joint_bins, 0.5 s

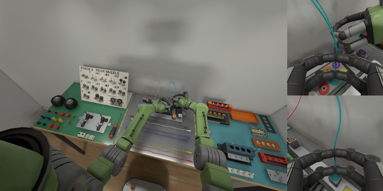R joints 6 13 36 35 71 -53 34, 742 -113 943, 71 53 -46, 60 -80 1, 0, tips 18 -7 132, 18 5 133, -18 6 132, -18 -7 131. L joints -15 -3 37 56 49 -42 57, 662 -50 943, 69 -56 -46, -63 -78 0, 0, tips 18 7 132, 18 -6 133, -18 -7 132, -18 7 131. Torso joints 788. Base. Camera 105 16 1634, 65 14 -75, 21 -98 0

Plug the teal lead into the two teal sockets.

128 130 125 126 130 129 125 0 128 127 128 128 130 128 128 130 129 128 126 128 128 129 126 127 129 129 125 0 128 126 127 128 130 125 128 130 126 128 126 126 127 128 128 128
